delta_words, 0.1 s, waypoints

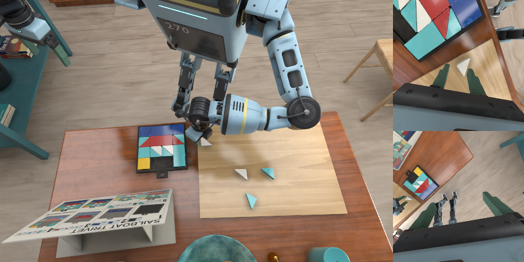R -450 510 516, 0 100 0, -91 0 41, 110. L -4 847 394, 0 100 -1, 66 0 75, 42. Camera 918, -2 89 45, 100 2 0

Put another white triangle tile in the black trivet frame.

R right 0 L right 13 down 14 away 3 ccw 1
